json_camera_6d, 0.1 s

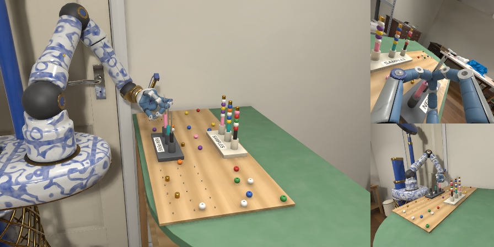R -69 -53 982, 62 30 -73, -79 24 -57, 0, tips 0 -9 132, 7 4 132, -6 4 132. Base. Camera 446, 1 -93 -37
{"arm": {"position": [-0.069, -0.053, 0.982], "rotation": [-0.003, -0.923, -0.385, -0.788, 0.240, -0.568], "gripper": 0.000, "thumb": [0.000, -0.009, 0.132], "index": [0.007, 0.004, 0.132], "middle": [-0.006, 0.004, 0.132]}, "base": [0.000, 0.000, 0.000]}

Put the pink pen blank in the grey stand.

{"arm": {"position": [-0.068, -0.042, 0.986], "rotation": [-0.001, -0.922, -0.388, -0.788, 0.240, -0.568], "gripper": 0.000, "thumb": [0.000, -0.005, 0.130], "index": [0.003, 0.002, 0.129], "middle": [-0.002, 0.001, 0.129]}, "base": [0.000, 0.000, 0.000]}
